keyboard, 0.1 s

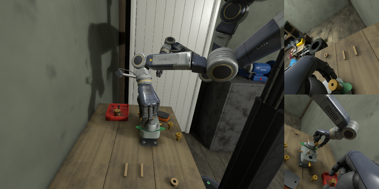R 109 203 780, -15 95 -27, -45 -31 -84, 10, tips 15 29 125, 15 65 125, 6 43 74, -10 40 66, -21 39 59. L 26 316 486, 0 100 0, -32 0 95, 26, tips 15 -27 124, 23 -67 126, 6 -68 125, -10 -40 66, -21 -39 60. Base. Camera 430, 2 39 92, 100 -6 0

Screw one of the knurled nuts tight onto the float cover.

R> x1 L> q3 x9 thumb 0 -1 0 index 0 2 0
